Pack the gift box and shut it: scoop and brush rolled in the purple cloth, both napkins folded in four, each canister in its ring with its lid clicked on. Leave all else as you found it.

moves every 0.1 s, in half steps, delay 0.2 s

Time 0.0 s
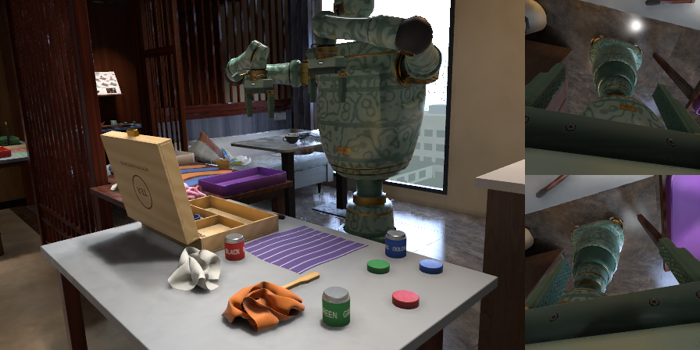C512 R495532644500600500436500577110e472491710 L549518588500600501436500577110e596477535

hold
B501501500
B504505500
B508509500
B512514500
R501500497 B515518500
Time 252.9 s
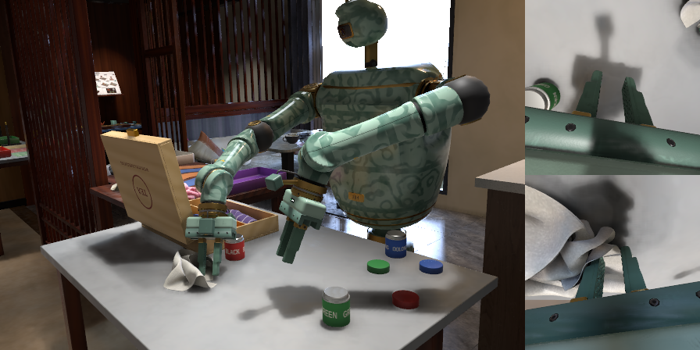C512 R464608483492589454599500483022e494540573 L508588455464593488470500595027e596513462

R510470513513484514500
R510474511516480515500
R510478511516478515500
R506478513517478517500
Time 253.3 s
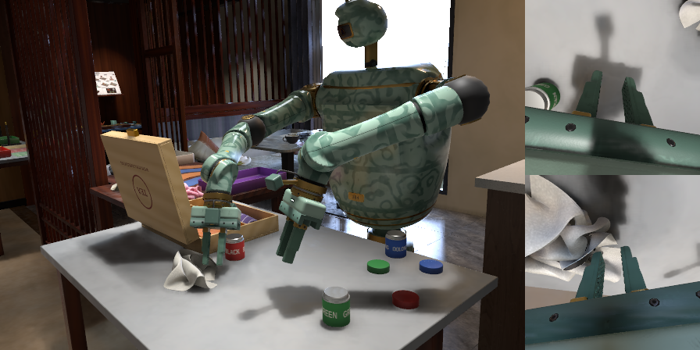C512 R466603485490590457599506489022e489535576 L508588455464593488470500595027e596513462

R504482514518478514500
R505488511519478513500
R503490512517478512500
R503492512517478512500
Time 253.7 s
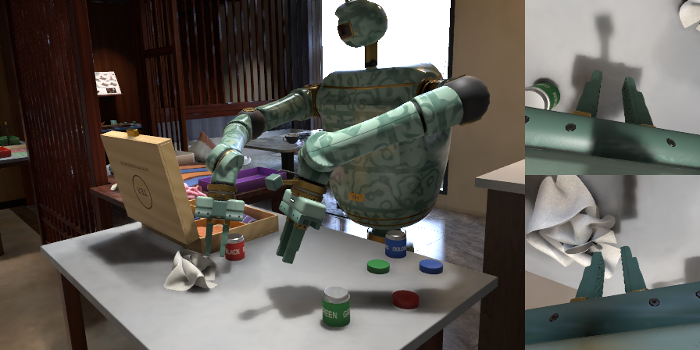C512 R468598487485593466598518506022e490530574 L508588455464593488470500595027e596513462

R501492513518478511500
R502492510518478511500
R502494508513482509500
R501496506510488507500
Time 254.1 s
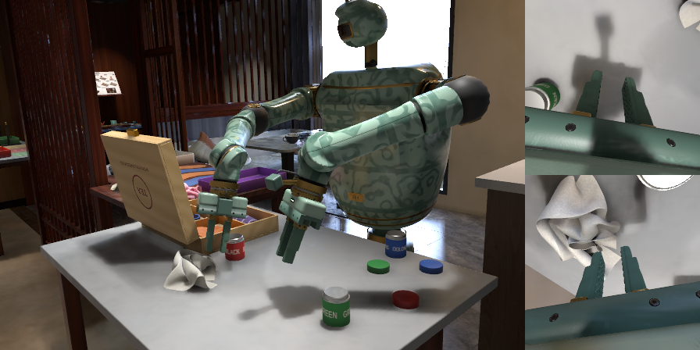C512 R468596490481595477593525527022e493527571 L508588455464593488470500595027e596513462

R498498505506494504500
R501498502
hold
hold
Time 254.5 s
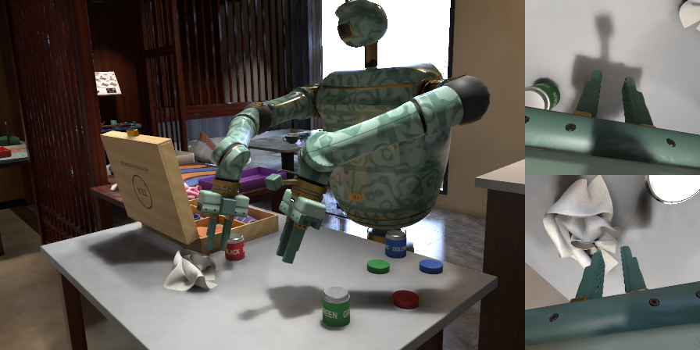C512 R468595491478596483589527538022e495526569 L508588455464593488470500595027e596513462

R500504500501494502500
R498508501504486503500
R498516501504478503500
R496520500504474505500
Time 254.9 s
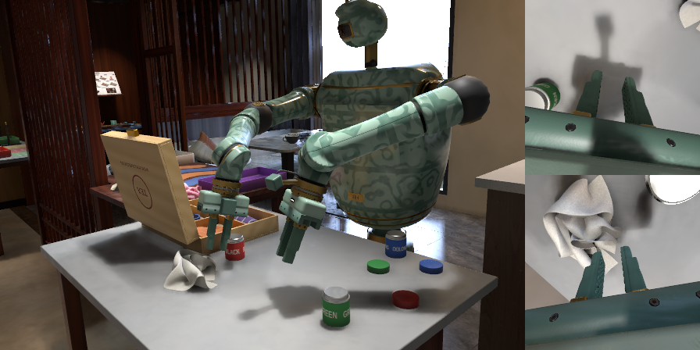C512 R468596491478596483588527540022e495526569 L508588455464593488470500595027e596513462

R496524500504480503500
R496526497503488501500
R496528495
R495528494
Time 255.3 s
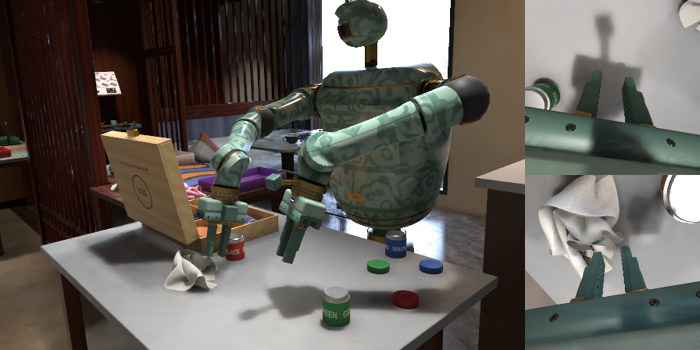C512 R467599491478596483580528554022e497529568 L508588455464593488470500595027e596513462

R496522495
R497516499e547518482
R498506501499500503500e528510489
R501502502e514504496
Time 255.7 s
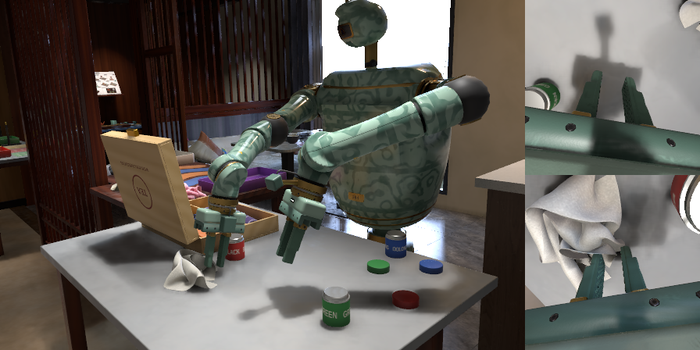C512 R466606490479596483578527557022e507535563 L508588455464593488470500595027e596513462

Re504500498
hold
hold
hold
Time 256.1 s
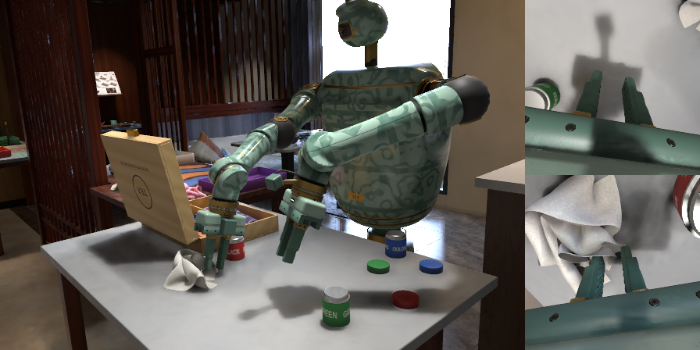C512 R466607490478596482578528557022e511536562 L508588455464593488470500595027e596513462

hold
R501500497497500499497e484498508
R504500494496500500490e468496513
Re473496513
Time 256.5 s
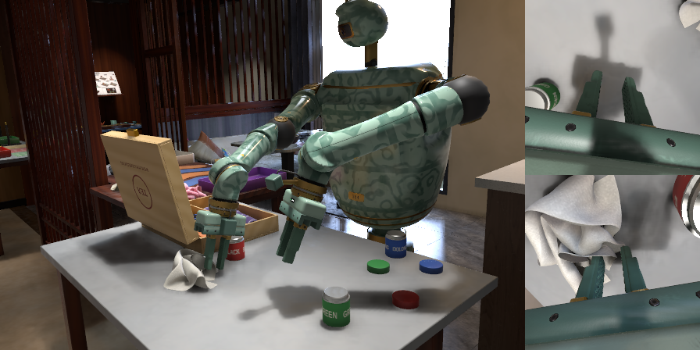C512 R466607490478596482578528556022e511537562 L508588455464593488470500595027e596513462

R502498499498500501503
hold
hold
hold
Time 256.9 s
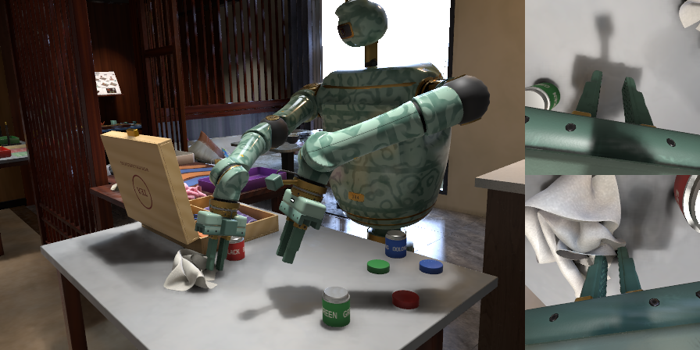C512 R466607489478596480578529556015e506536564 L508588455464593488470500595027e596513462

R501500502500500500494
hold
hold
hold
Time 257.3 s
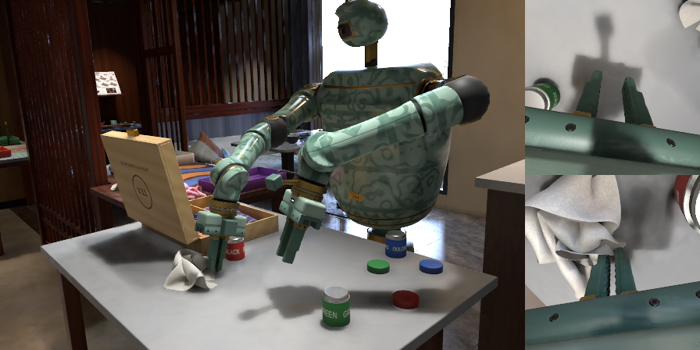C512 R466607489478596480578529556008e505536564 L508588455464593488470500595027e596513462

hold
hold
R500498500500500500503
R500498500500500500503
R503498501500500500497
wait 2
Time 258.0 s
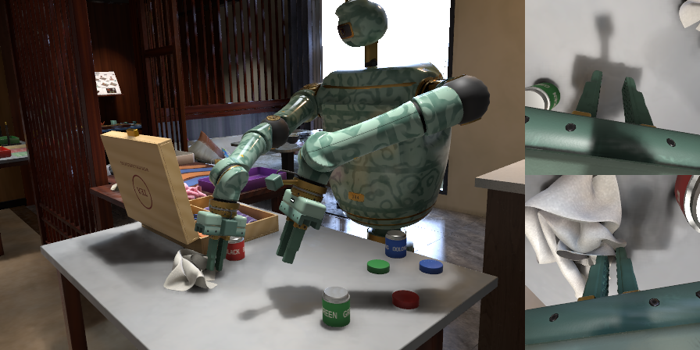C512 R466607489478596480578529556011e506536564 L508588455464593488470500595027e596513462

hold
R500500500500500500495
hold
hold
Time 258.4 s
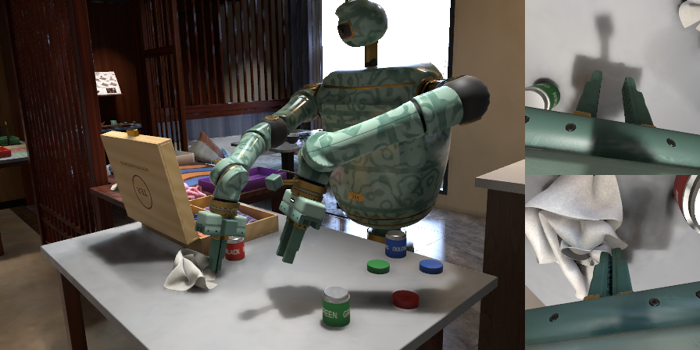C512 R466607489478596480578529556003e505536564 L508588455464593488470500595027e596513462

hold
R501498502
hold
hold
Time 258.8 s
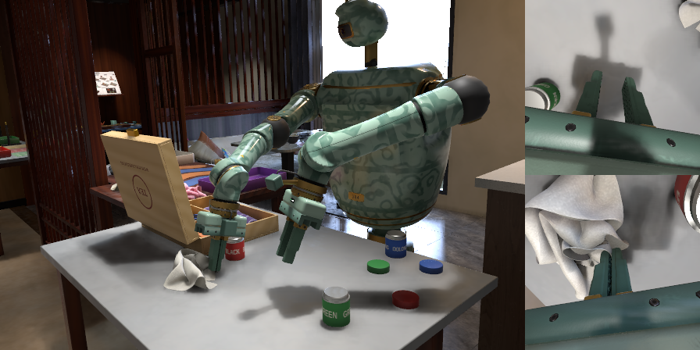C512 R466607489478596480578529556002e507536564 L508588455464593488470500595027e596513462

hold
hold
hold
R501490502500496500500
R501482506502490499500
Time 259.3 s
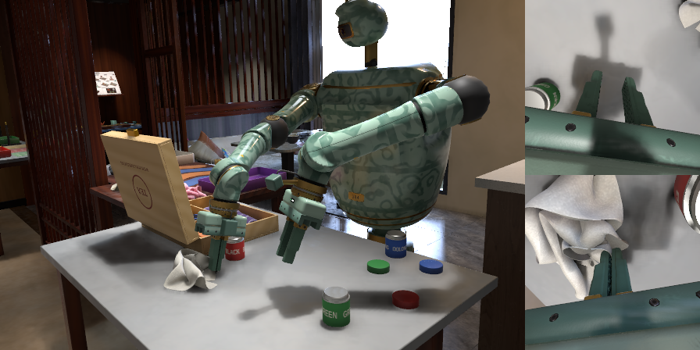C512 R466607489478596480578529556002e506536564 L508588455464593488470500595027e596513462

R501472511502484499500
R502466514503480501500
R504466518504476500500
R504468518504474500500
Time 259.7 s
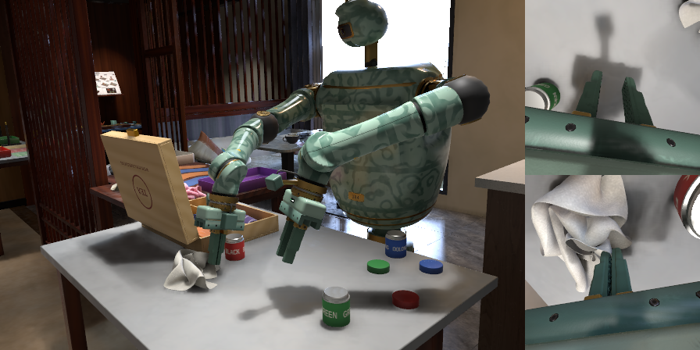C512 R466603490480596480573529563002e499533568 L508588455464593488470500595027e596513462

R502470519505472502500
R501474517506472504500
R501476517505472502500
R503476516504472503500
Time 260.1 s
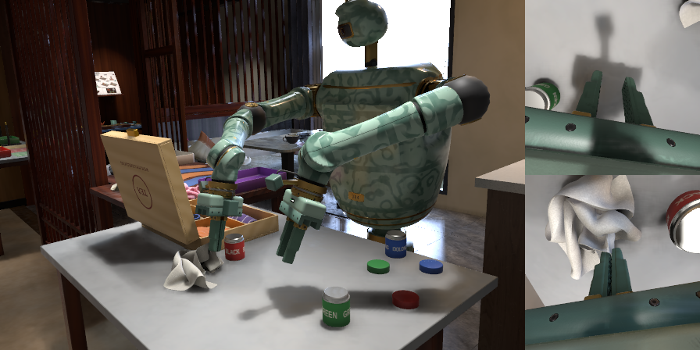C512 R467597494482596480558527577002e490527574 L508588455464593488470500595027e596513462

R501478517504470503500
R501478517505472502500
R502482514505478502500
R501486511503484501500
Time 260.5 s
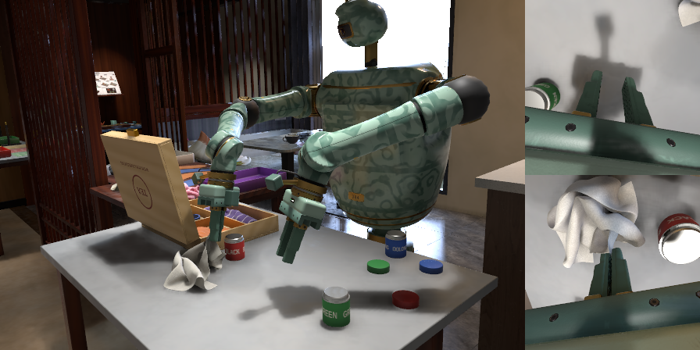C512 R467592497484596479542526587002e485522578 L508588455464593488470500595027e596513462

hold
R501498502500498500500
hold
hold
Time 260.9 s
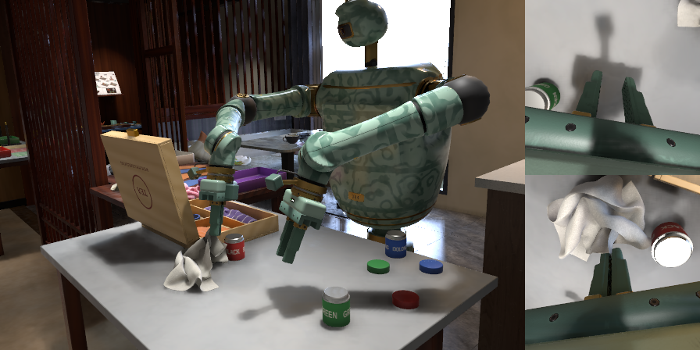C512 R467590499486597479531524592002e483520580 L508588455464593488470500595027e596513462

R501498502
hold
hold
hold
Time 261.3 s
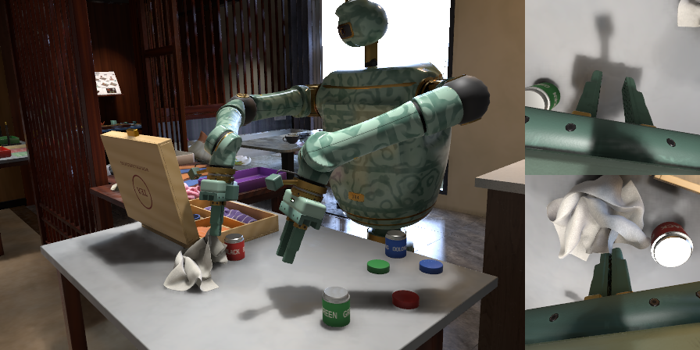C512 R467590499486597479531524592002e483520580 L508588455464593488470500595027e596513462

hold
R499500503497494504500e494492505 L492500506
R496500506494488507500 L482504513500496500500
R493498510490482511500 L469506519498494501500
R493498510488478512500 L462506522499492503500
R494498511486476513500 L458508524499492503500
